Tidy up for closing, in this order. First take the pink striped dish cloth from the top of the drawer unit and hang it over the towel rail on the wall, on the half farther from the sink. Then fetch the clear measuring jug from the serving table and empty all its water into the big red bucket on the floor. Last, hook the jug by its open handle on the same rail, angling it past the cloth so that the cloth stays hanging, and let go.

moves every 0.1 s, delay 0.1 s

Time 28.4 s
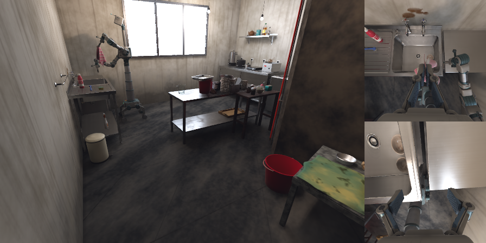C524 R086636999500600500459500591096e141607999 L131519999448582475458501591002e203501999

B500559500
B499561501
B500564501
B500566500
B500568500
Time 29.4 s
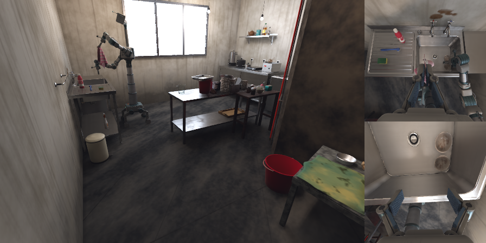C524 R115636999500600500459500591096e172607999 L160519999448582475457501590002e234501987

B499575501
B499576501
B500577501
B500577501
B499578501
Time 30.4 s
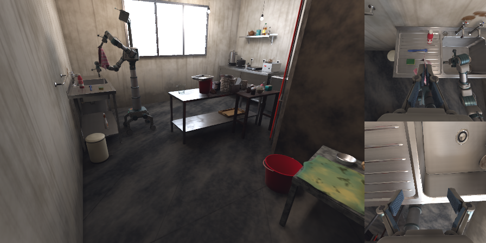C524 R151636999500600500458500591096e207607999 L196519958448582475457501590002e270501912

B499576500
B500576500
B500575501
B500574501
B499572501
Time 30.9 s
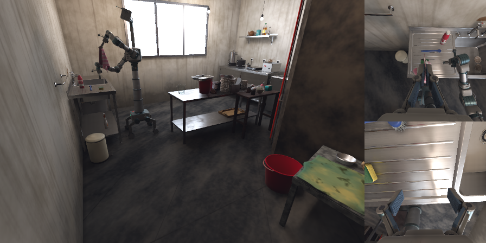C524 R170636963500600500458499591096e225607999 L215519917448582475457501590002e287501875

B499571500
B500569500
B500568501
B499566501
B499565500
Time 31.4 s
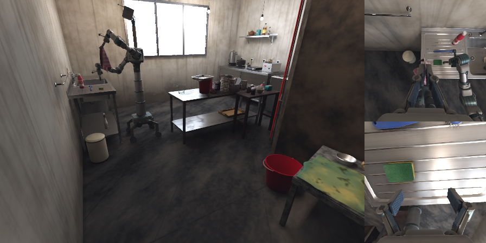C524 R186636929500600501458499591096e241607985 L231519884448582475456501590002e304501842

B500563500
B500560501
B499557501
B499555501
B500553500
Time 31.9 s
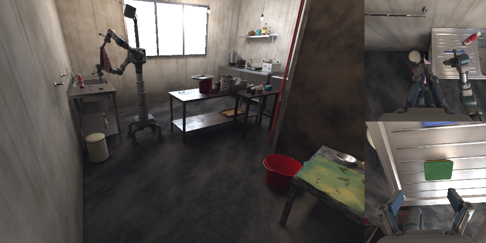C524 R199636903500600501458499591096e255607956 L244519858448582475456500590002e318501813

B500551500
B500548500
B500545501
B500542501
B499539500
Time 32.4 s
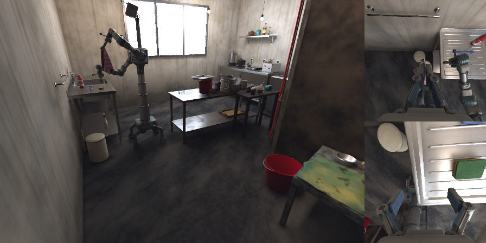C524 R210636880500600501457499590096e266607933 L255519835449582474456501590002e329501790

B499536500
B500533500
B500530500
B500527500
B500523501
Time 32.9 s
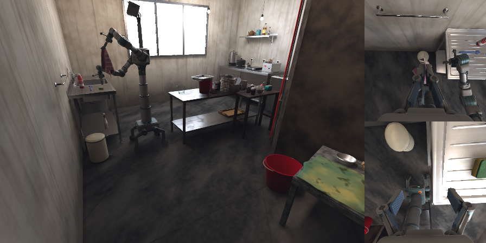C524 R218636864500600501457499590096e273608918 L264519818449582474456501590002e337500775

B500520501
B500516500
B500513500
B500510500
B500507500
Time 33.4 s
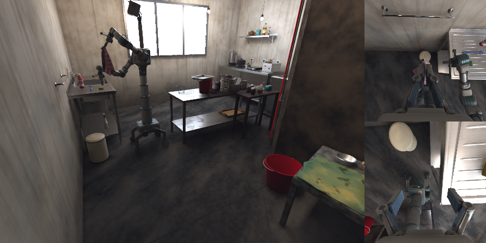C524 R222636857500600501457499590096e277608910 L267519812449582474456501590002e340500768

hold
B503503500
B508509500
B516517500
B524524500
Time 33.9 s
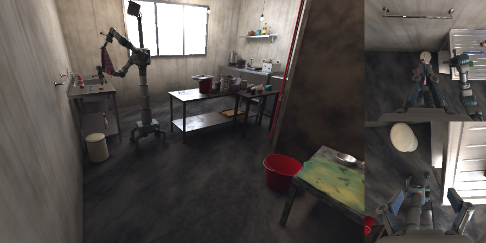C524 R219636853500600499457500590096e276607904 L265519809449581473456502590002e340501762

B531531500
B536538500
B540543500
B544545500
B547547500
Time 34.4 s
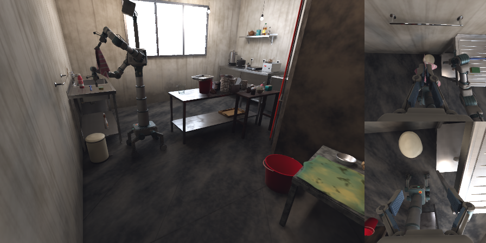C524 R211636825500600500457500590096e267607877 L257519780449582474456501590002e332501734

B548548500
B547548499
B546546499
B544544500
B541541501
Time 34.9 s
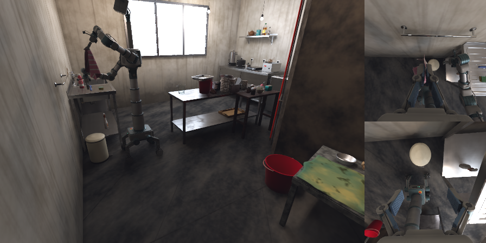C524 R200636791500600501457499590096e255607844 L245519746449582474456501590002e319501701

B536537500
B530532500
B524525500
B517517500
B509509500
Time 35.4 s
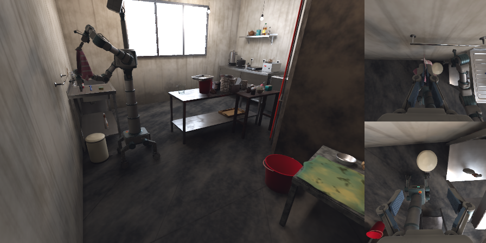C524 R193636769500600501457499590096e249608824 L238520723449582475456500590002e312500681

hold
hold
hold
hold
hold
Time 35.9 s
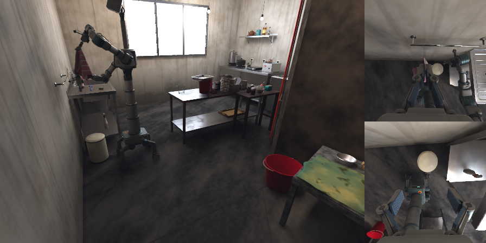C524 R192636771500600500457500590096e248608823 L237519727449582474456501590002e311500681

hold
hold
hold
hold
hold
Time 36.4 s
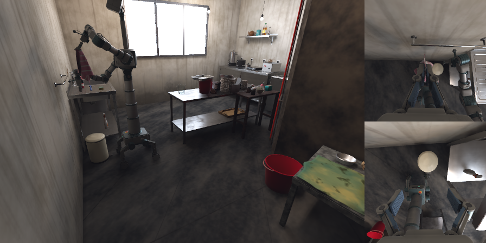C524 R193636770500600500457499590096e248607822 L238519725449582474456501590002e312501680

hold
hold
hold
hold
hold
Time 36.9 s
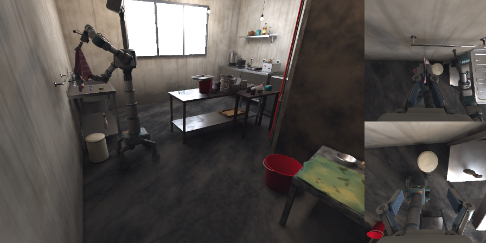C524 R193636770500600500457500590096e248607822 L238519725449582474456501590002e312501680

hold
hold
L501499501
hold
hold
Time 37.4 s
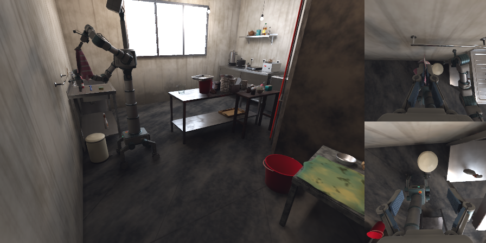C524 R193636770500600500457500590096e248607822 L238519725449582474456501590002e312501680

hold
hold
hold
hold
hold
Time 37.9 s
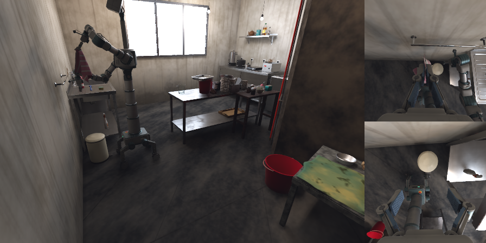C524 R193636770500600500457500590096e248607822 L238519725449582474456501590002e312501680

hold
hold
hold
hold
hold
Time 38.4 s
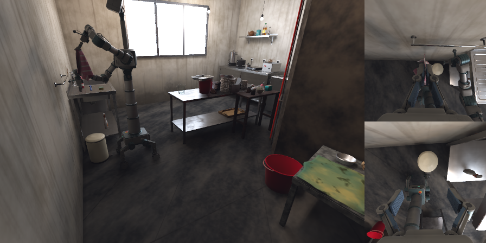C524 R193636770500600500457500590096e248607822 L238519725449582474456501590002e312501680

hold
hold
hold
hold
hold
